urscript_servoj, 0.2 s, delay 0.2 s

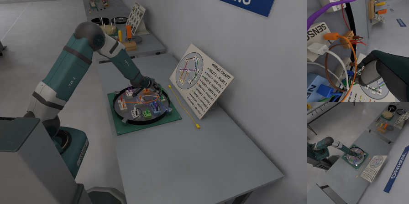R joints 36 43 107 -23 -57, 570 -389 82, 7 -67 -74, 99 11 0, 6, tips 14 33 124, 16 62 125, 6 44 69. Torso joints 625. Base. Camera -340 -405 766, 76 5 -65, 6 -100 0
servoj([0.6203, 0.7451, 1.8596, -0.4009, -0.9891])
rq_move(240)
set_thumb([0.014, 0.033, 0.124])
set_index([0.016, 0.062, 0.125])
set_middle([0.006, 0.044, 0.069])
set_torso([0.625])
set_base([0.000, 0.000, 0.0000])

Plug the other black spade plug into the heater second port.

servoj([0.6177, 0.7368, 1.8633, -0.3968, -0.9869])
rq_move(200)
set_thumb([0.016, 0.021, 0.124])
set_index([0.014, 0.069, 0.126])
set_middle([0.006, 0.044, 0.072])
set_base([0.000, 0.000, 0.0001])
